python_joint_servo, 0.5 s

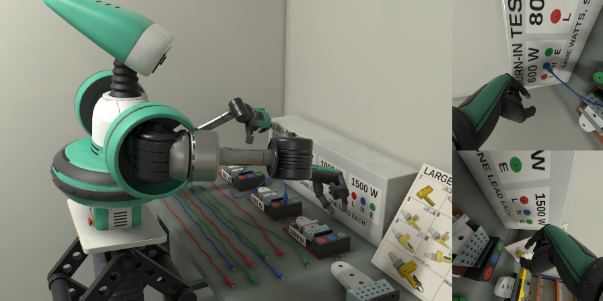R joints 87 13 -104 80 34 -102 63, 568 -119 932, -2 -71 -71, 99 -10 8, 11, tips 15 28 124, 15 65 125, 6 43 74, -10 40 66, -21 39 60. L joints 30 33 -11 97 -8 -73 -14, 601 440 990, 13 77 -63, -99 13 -4, 10, tips 15 -29 125, 15 -65 125, 6 -44 74, -10 -40 66, -21 -39 60. Torso joints 293. Base. Camera -214 -1145 1559, 38 86 -34, 91 -41 -2
right.servo_j([1.526, 0.234, -1.820, 1.404, 0.587, -1.777, 1.097])
right.gripper.move(0.011)
right.move_thumb(0.015, 0.028, 0.124)
right.move_index(0.015, 0.065, 0.125)
right.move_middle(0.006, 0.043, 0.074)
right.move_ring(-0.010, 0.040, 0.066)
right.move_little(-0.021, 0.039, 0.060)
left.servo_j([0.531, 0.577, -0.198, 1.691, -0.131, -1.272, -0.238])
left.gripper.move(0.010)
left.move_thumb(0.015, -0.029, 0.125)
left.move_index(0.015, -0.065, 0.125)
left.move_middle(0.006, -0.044, 0.074)
left.move_ring(-0.010, -0.040, 0.066)
left.move_little(-0.021, -0.039, 0.060)
torso.move(0.293)
base.move(0.000, 0.000, 0.000)

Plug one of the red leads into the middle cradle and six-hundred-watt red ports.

right.servo_j([1.525, 0.232, -1.821, 1.399, 0.587, -1.775, 1.095])
right.move_ring(-0.010, 0.040, 0.065)
left.servo_j([0.533, 0.576, -0.199, 1.687, -0.132, -1.270, -0.238])
base.move(-0.096, 0.035, 0.000)
